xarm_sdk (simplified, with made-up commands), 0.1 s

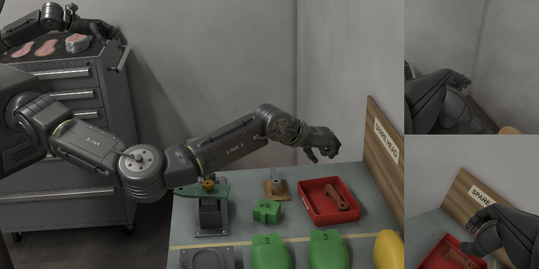R 507 -691 946, 32 -1 -95, 79 -55 27, 24, tips 13 21 105, 20 58 106, 5 58 106, -9 34 52, -18 34 47. L 548 136 1110, 31 -70 -65, -93 -38 -3, 81, tips 13 10 103, 18 -89 104, 3 -89 105, -11 -90 102, -24 -88 86. Base. Camera -388 -1198 1558, 62 63 -47, 68 -73 -9
right.set_servo_cartesian([507.1, -690.6, 946.0, 164.1, -9.6, 57.6])
right.set_gripper_position(258)
right.move_thumb(12.9, 20.7, 104.7)
right.move_index(20.1, 57.8, 105.7)
right.move_middle(5.4, 57.7, 105.7)
right.move_ring(-8.7, 34.3, 51.7)
right.move_little(-18.5, 33.7, 47.1)
left.set_servo_cartesian([547.8, 136.5, 1110.3, -177.3, -49.7, -69.9])
left.set_gripper_position(850)
left.move_thumb(12.6, 10.3, 103.3)
left.move_index(17.8, -89.0, 104.3)
left.move_middle(3.4, -89.5, 105.3)
left.move_ring(-10.6, -90.1, 102.1)
left.move_little(-23.6, -87.9, 85.7)
base.move(0.0, 0.0, 0.0)

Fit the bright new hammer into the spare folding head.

right.set_servo_cartesian([502.0, -633.5, 950.5, 170.7, -6.6, 51.2])
right.set_gripper_position(260)
right.move_thumb(13.0, 20.2, 104.7)
right.move_index(20.1, 57.9, 105.7)
right.move_middle(5.4, 57.8, 105.7)
right.move_ring(-8.7, 34.1, 53.7)
right.move_little(-18.5, 33.7, 48.1)
left.set_servo_cartesian([547.8, 136.6, 1110.4, -177.2, -49.7, -69.9])
